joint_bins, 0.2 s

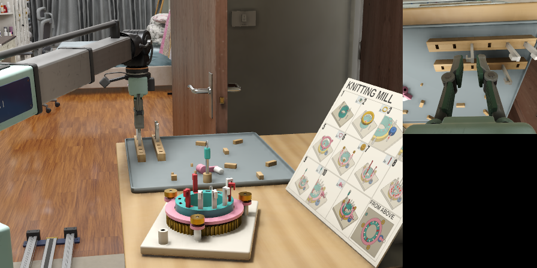R joints -25 93 216 216 0 -93 -116, 859 372 99, 0 0 -100, 63 77 0, 21. Torso joints 666. Base. Camera -260 -863 479, 72 64 -24, 66 -75 -1

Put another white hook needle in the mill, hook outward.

128 126 128 128 128 130 128 55 128 128 128 128
